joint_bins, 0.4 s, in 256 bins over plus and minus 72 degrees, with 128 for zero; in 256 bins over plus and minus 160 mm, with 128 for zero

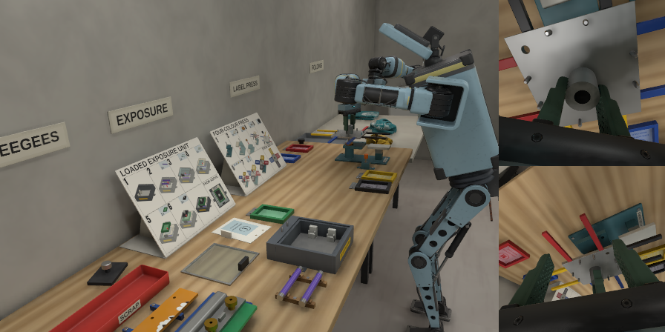R joints 111 70 -71 126 -71 85 164, 384 -244 252, 10 36 -93, -96 26 0, 72. L joints 118 8 -94 92 -82 87 -126, 439 -34 162, 0 1 -100, 49 87 0, 34. Torso joints 461. Base. Camera -24 1870 609, 46 -83 -31, -89 -46 -6

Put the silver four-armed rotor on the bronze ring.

128 128 128 128 128 128 128 168 123 128 124 128 123 124 129 57 128 128 128 128
